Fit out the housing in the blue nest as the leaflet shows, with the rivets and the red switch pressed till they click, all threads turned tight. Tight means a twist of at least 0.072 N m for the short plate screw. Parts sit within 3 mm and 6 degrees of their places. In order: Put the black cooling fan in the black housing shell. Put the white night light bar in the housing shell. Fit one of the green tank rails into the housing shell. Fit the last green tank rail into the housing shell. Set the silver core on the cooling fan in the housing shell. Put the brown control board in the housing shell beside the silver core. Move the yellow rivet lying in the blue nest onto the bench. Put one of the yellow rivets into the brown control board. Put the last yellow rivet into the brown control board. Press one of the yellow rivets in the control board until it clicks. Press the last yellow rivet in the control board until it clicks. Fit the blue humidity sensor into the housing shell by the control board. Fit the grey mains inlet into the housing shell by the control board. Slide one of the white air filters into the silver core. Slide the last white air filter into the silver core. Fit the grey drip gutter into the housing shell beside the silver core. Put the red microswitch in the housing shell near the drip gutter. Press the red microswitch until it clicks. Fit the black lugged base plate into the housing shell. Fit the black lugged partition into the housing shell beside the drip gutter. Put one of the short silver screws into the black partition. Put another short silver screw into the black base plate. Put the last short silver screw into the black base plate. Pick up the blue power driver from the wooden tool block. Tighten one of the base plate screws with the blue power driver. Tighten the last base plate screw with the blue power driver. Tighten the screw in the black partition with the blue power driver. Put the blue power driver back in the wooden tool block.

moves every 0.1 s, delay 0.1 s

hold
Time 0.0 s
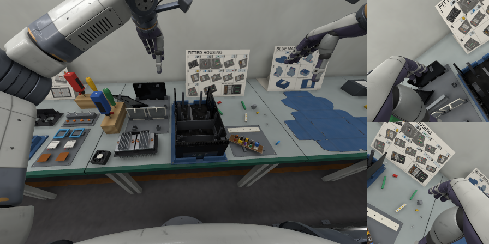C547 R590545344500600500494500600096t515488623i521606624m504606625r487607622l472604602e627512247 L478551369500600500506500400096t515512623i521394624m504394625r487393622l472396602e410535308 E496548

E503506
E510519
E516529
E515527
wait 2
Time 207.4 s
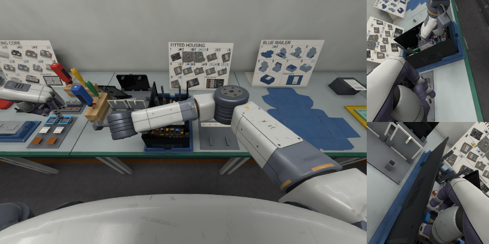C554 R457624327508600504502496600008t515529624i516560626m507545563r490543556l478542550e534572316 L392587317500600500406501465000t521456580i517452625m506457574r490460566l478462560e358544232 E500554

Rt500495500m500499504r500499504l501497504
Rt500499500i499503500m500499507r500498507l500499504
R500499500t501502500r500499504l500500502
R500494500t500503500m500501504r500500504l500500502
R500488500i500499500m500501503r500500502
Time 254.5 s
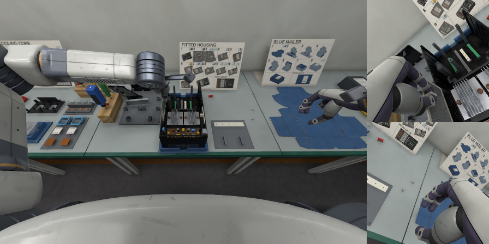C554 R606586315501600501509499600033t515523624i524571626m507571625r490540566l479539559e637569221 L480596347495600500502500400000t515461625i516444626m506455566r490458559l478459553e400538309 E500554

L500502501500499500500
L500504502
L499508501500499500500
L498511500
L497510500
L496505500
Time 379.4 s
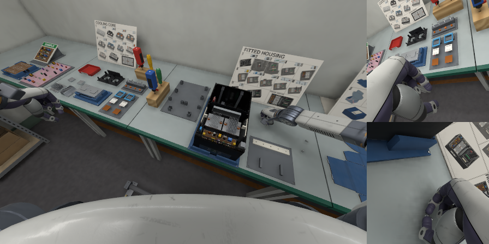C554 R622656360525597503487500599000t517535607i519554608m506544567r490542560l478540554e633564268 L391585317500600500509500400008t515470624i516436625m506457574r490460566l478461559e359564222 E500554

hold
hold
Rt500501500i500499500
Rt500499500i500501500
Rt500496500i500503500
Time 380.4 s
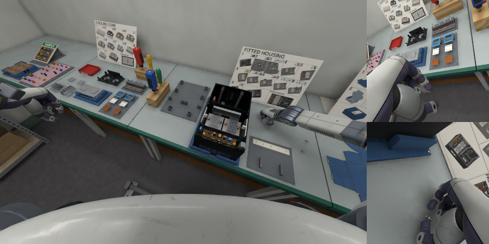C554 R623657360525597503487500599010t517529607i517565608m506543570r490540563l478539557e633564268 L391585317500600500509500400008t515470624i516436625m506457574r490460566l478461559e359564222 E500554

R500495500i500499500m500501503l501500502e501493499
R500489500i500497500r500500502
R500481501
R500478500i500498500r500500501
R500477500
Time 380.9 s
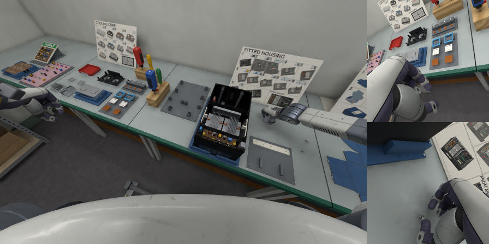C554 R623652360525597503487500599010t517530607i518565608m506544574r490540566l479539560e633562267 L391585317500600500509500400008t515470624i516436625m506457574r490460566l478461559e359564222 E500554

R500481500
R500488500
hold
hold
hold
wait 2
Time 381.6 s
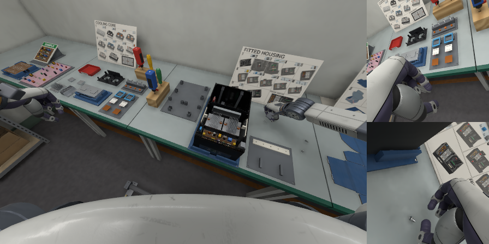C554 R623645360525597503487500599009t517530607i518564608m506544574r490540566l479539560e635559264 L391585317500600500509500400008t515470624i516436625m506457574r490460566l478461559e359564222 E500554

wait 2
B499497497
B495489487
R501501500 B490476474
R503501499500500501500 B485462460
B482451449
B481443441
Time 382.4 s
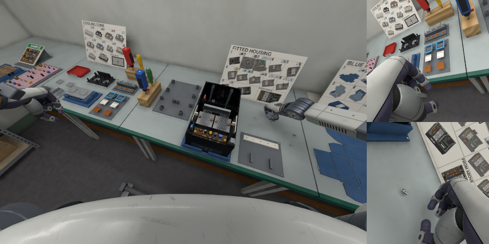C554 R623645360526597503487501599009t517530607i518564608m506544574r490540566l479539560e636559264 L392586317500600500509500400008t515470624i516436625m506457574r490460566l478461559e361564221 E500554

B482438437
B485437436
B489440439
B492446445
B495455455
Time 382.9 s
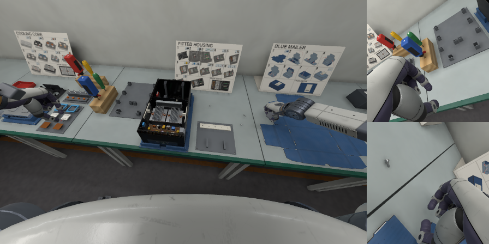C554 R622645360525597503487500599009t517530607i518564608m506544574r490540566l479539560e634559265 L391585317499600500509500400008t515470624i516436625m506457574r490460566l478461559e359564222 E500554

B498468468
B499481481
hold
hold
hold
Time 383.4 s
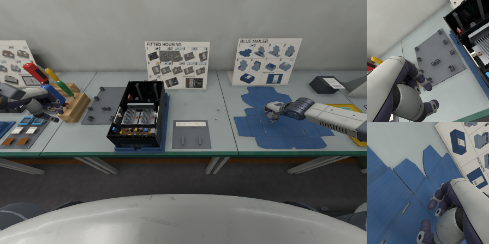C554 R622646360524597503487500599009t517530607i518564608m506544574r490540566l479539560e634559265 L391585317499600500509500400008t515470624i516436625m506457574r490460566l478461559e358564222 E500554

hold
hold
hold
hold
hold
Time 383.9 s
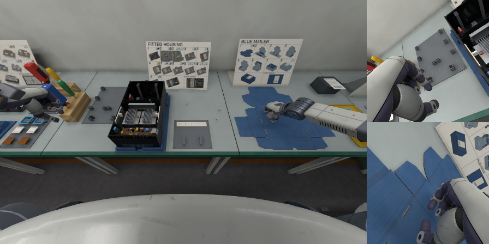C554 R622645360525597503487500599009t517530607i518564608m506544574r490540566l479539560e634559265 L391585317500600500509500400008t515470624i516436625m506457574r490460566l478461559e359564222 E500554

hold
Lt500504501i499495501
Lt500516502i499482502
Lt500530501i499469501
Lt500533499i500469498
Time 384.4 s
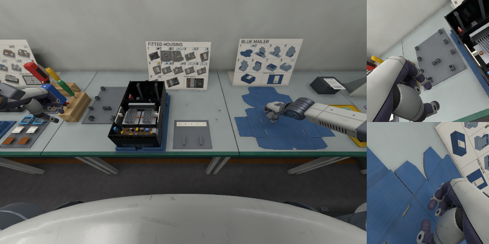C554 R622645360525597503487500599009t517530607i518564608m506544574r490540566l479539560e634559265 L391585317500600500509500400017t515475625i515430627m506457574r490460566l478461559e359564222 E500554

Lt500527497i501477496
hold
hold
hold
L510500507500499499500t500493501i500504501
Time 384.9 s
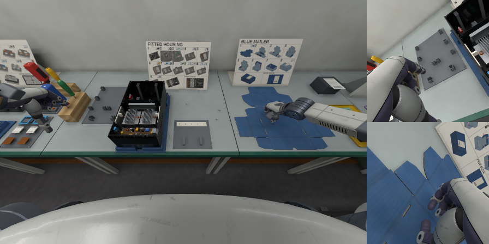C554 R622645360525597503487500599009t517530607i518564608m506544574r490540566l479539560e635559265 L391585317500600500509500400070t515511623i515395624m506457574r490460566l478461559e359564222 E500554

L521500515500497498500t500484501i499511502
L534500524500496498500t500485498i500513501
L541500530500495497500t500488493i500513495
L546500533500495497500t501488485i500510490
L546500533500494496500t501490485i501512483
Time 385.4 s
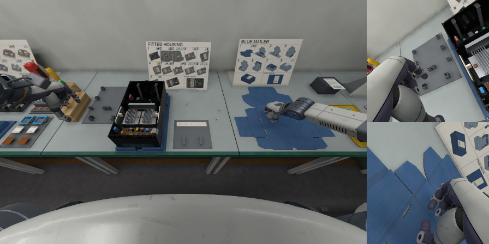C554 R622645360525597503487501599009t517530607i518564608m506544574r490540566l479539560e635559265 L403585325503600500514500401045t515494622i515410625m506457574r490460566l478461559e357555235 E500554

L547500533501494496500t501489489i501510487
L547500534501494496500t501486496i501510493e516467560
L547500534501494496500t501488499i501510499e521470559
L546499534501494497500t501495500i501504500e525474557
L547503533501494496500t500501498i501503498m500500499r500500499l500499499e529480555
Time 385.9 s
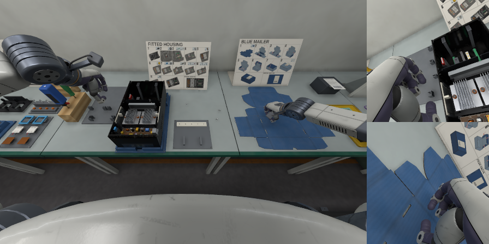C554 R622645360525597503487501599009t517530607i518564608m506544574r490540566l479539560e635559265 L427585342509600501524499403017t517474607i517428608m506457574r490460566l478461559e363539264 E500554

L547506533501494496500t500504500i501505500m500500501r500500501l501500500
L545512532501494496500t499500500i500505500m500500501r500500501
L544518531501494497500t500497501i500504501l500500501
L542524530501495497500t500496500
L541528529501495497500i500501500e539505540
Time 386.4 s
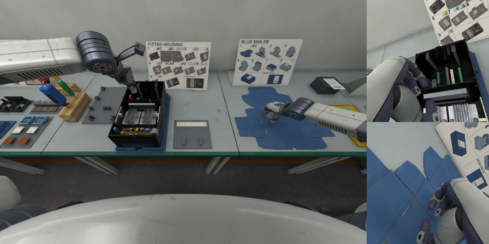C554 R622645360525597503487501599009t517530607i518564608m506544574r490540566l479539560e634559265 L450589358514599503534498406013t517474607i517435608m506457575r490460566l479461560e379533290 E500554

L539531528501495497500t501494498i501507497m500500498r500500498l500500498
L539532528502495497500t501498500i500501500m499500500r499500500l501500500
L540532528502495497500t501497499i501504499m500500499r500500499l501500499
L539532528502495497500t500501501i500497501m500500501r500500501l500500501
L539533527501495497500e544518525
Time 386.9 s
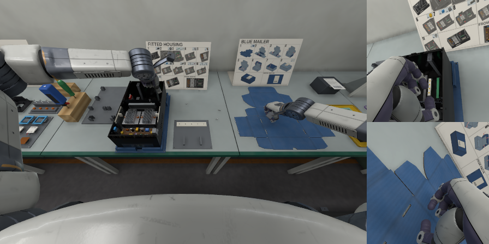C554 R622645360525597503487501599009t517530607i518564608m506544574r490540566l479539560e635559265 L470604372519598506541497409006t518469606i518439607m506457574r490460566l479461559e399539309 E500554

L538532527501495497500i499497501
L539532528502495497500t500501500
L538532528502495497500
L537534527502495497500
L535536525502495498500e549527508
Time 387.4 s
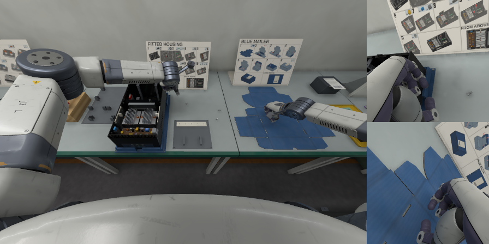C554 R622645360525597503487501599009t517530607i518564608m506544574r490540566l479539560e635559265 L490620386523597509549496413008t518470606i518436608m506457574r490460566l478461560e422550319 E500554

L525541518
L515545511501498499500
L504541505
L500530502
L498516501
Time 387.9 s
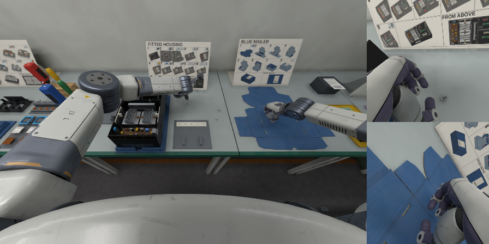C554 R622645360525597503487501599009t517530607i518564608m506544574r490540566l479539560e634559265 L502641394525596511553496415008t518470606i518436608m506457574r490460566l478461560e439565321 E500554

hold
L499500500
hold
hold
L503508504501499500500
